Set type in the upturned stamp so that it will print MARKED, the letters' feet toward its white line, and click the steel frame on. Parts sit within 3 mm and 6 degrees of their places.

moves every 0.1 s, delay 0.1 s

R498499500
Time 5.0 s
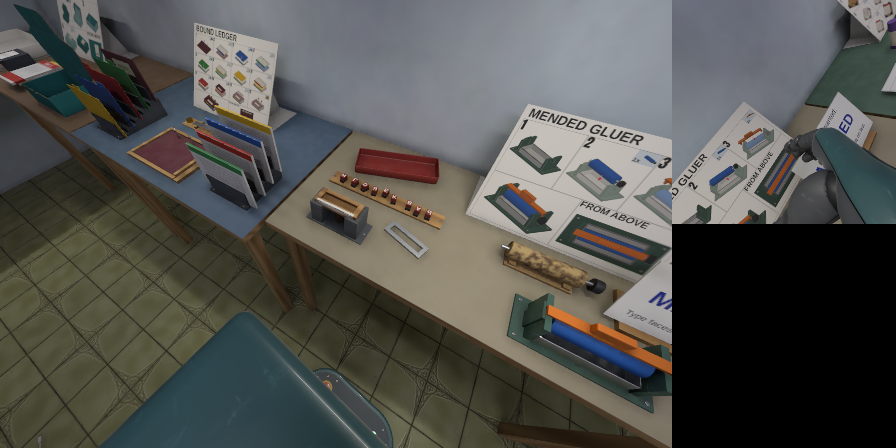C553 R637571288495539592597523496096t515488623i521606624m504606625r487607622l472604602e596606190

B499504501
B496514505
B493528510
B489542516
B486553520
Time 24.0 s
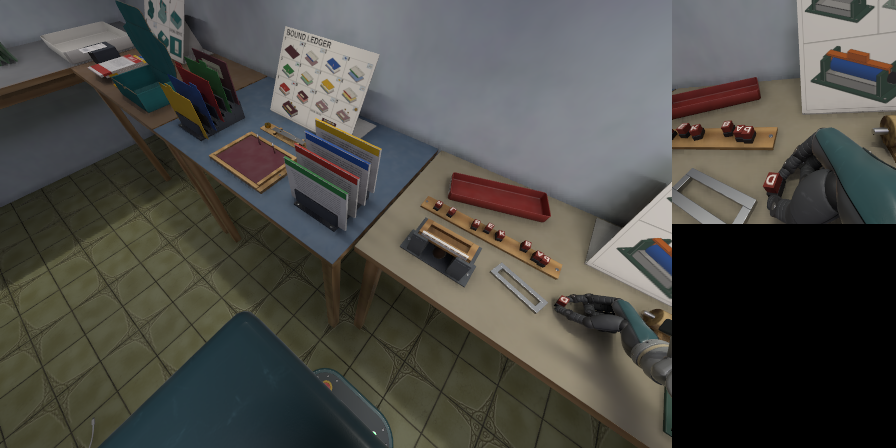C553 R629638298454572553576500565010t515529624i515562625m507545563r489543556l478542551e611572184

hold
hold
Rt501509498i501492498
Rt499500500i500499500
Rt500499500i500501500
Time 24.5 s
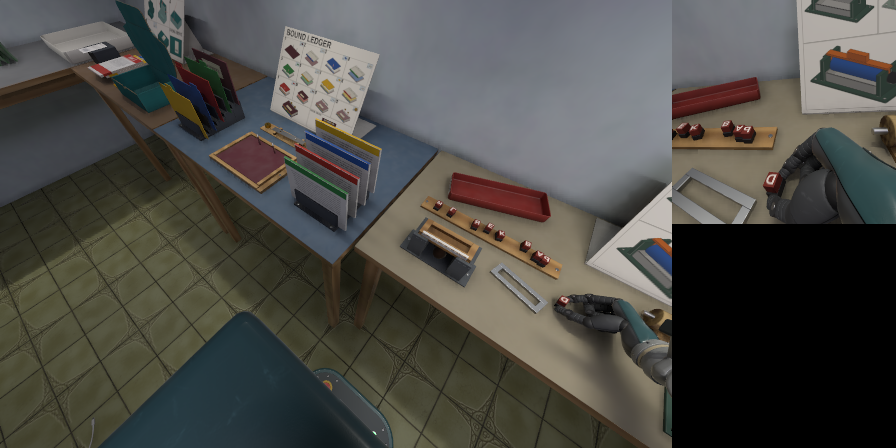C553 R629638298454572553576500565011t516528624i515562625m507545563r489543556l478542551e611572184

Rt500498500i500501500
Rt500498500i500502500
Rt500498500i500503500
Rt500492500i500511500m500499504r500498504l500499503
Rt499486499i500517499
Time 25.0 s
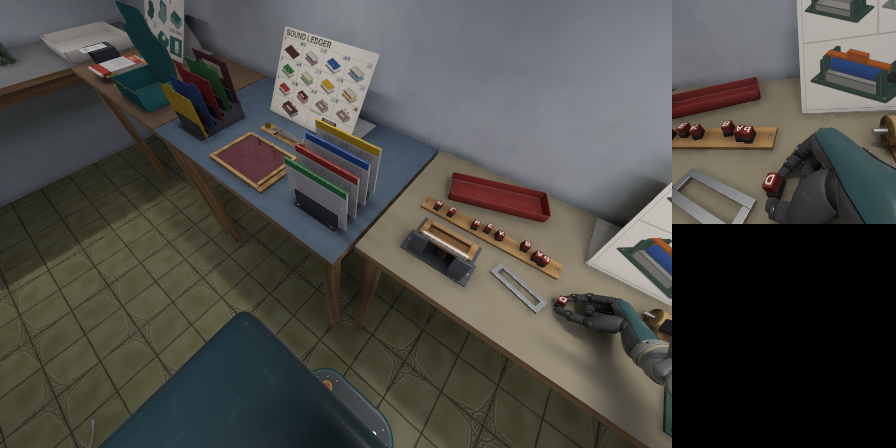C553 R629638298454572553576500565019t516522625i515569625m507544564r490542557l478541552e611572184

Rt499485499i500517499m500498508r500498507l501498506
Rt499490499i500513499m500499507r500500504l501499503
Ri499502500m500500506r500500504l500500503
Ri499496501m500501504l500500502
Rt500500501i500494501r500500502
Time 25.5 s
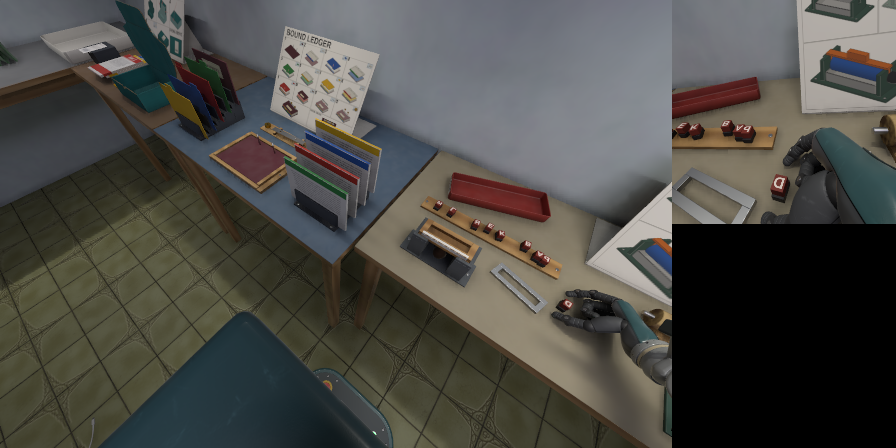C553 R629638298454572553576500565038t515510624i515582625m507544573r490541563l478540557e611572184

Rt500504501r500499503l501499503
Rt501509500i501495500r500499502l501499501
Rt501516499i501489499m500500497r500500498l501500498
Rt501520497i502484497
Rt499498500i499503500m500500501r500500501l500500501
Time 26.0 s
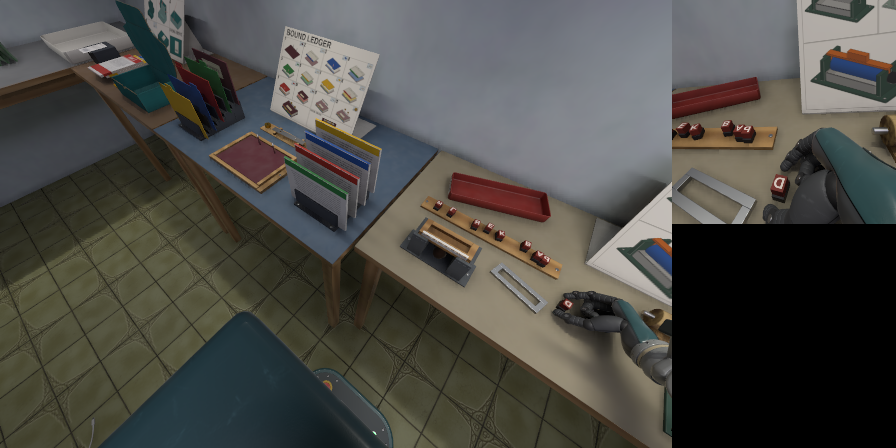C553 R629638298454572553576500565017t516525623i516569624m507544572r490541563l479539557e611572184

Rr500500502l500500502
R498498501
Rt499494501r500500501l500500501
Ri500502500
hold
R497498500
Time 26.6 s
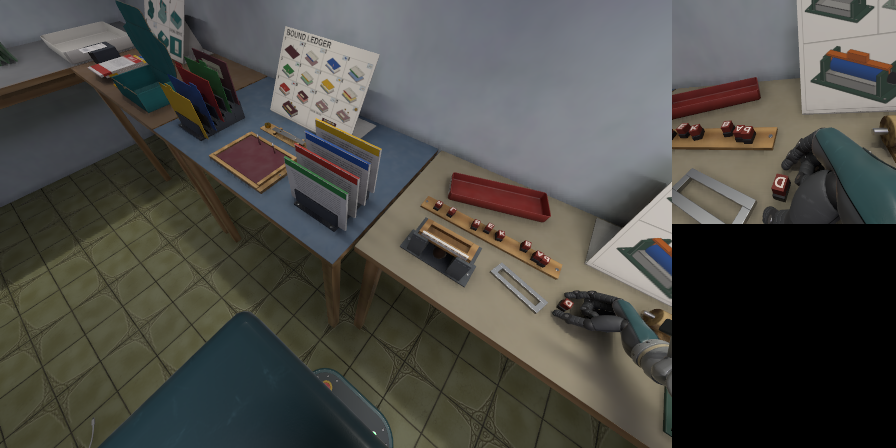C553 R629638298454572553576500565030t515516624i515578625m507544574r490540566l478539560e611572184

R496496500498500498500i500499500
R496492500495500495500i500499500
R496488500493501493500
R495488499492501493500e502489500
R496491499493501494500e501493499
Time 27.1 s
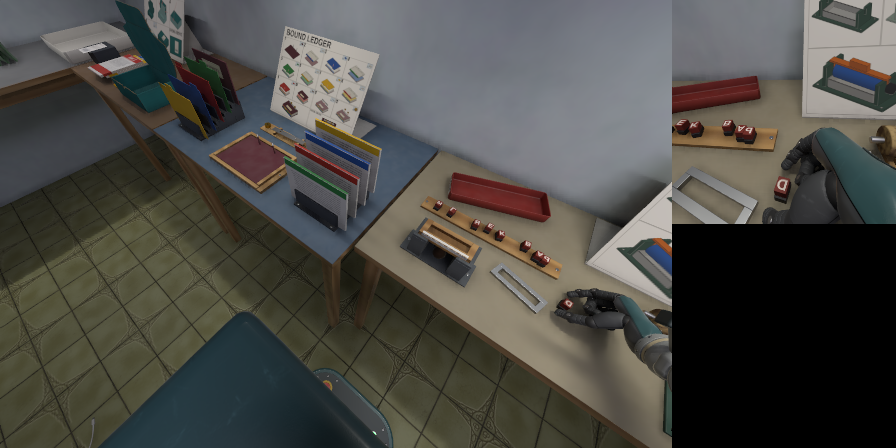C553 R629635298461579546576500565031t515515625i515578625m507544574r490540566l478539560e612567184

R498495500e501496501
hold
R498499500
hold
R499501500t500506500i500495500
R501504500500499500500
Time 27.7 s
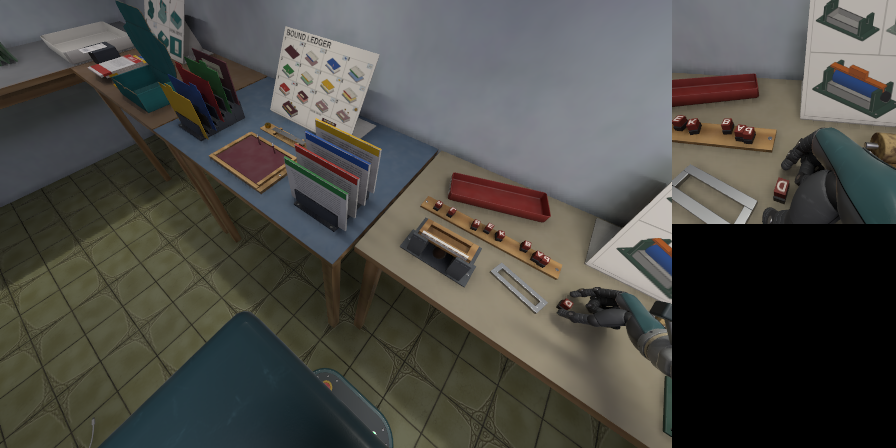C553 R629634298463582544577500564030t515515625i515578625m507544574r490540566l478539560e613566185

R502506500
R501504499t500505500i500495500
R498502499t500505500
Ri500496500
Rt500505500i500495500
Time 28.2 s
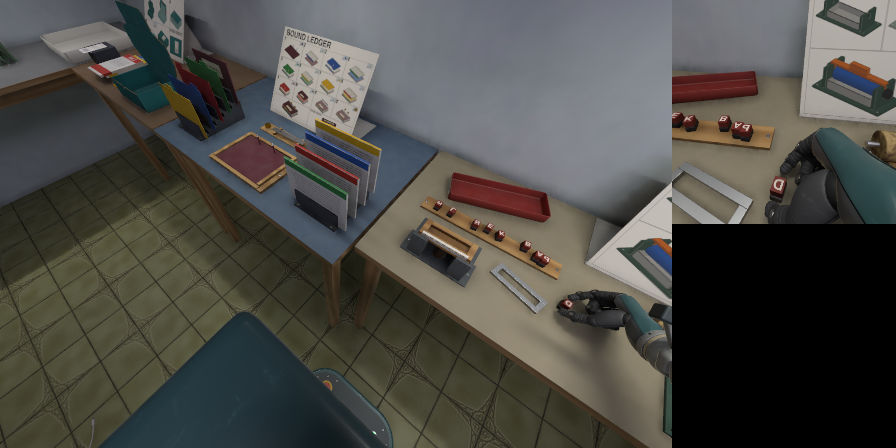C553 R630636298463582544576500565017t515524625i515570625m507544574r490540566l478539560e613566185

Rt500505500
Rt500505500i500495500
Rt500505500i500495500
Rt500505500i500495500
Rt500505500i500495500
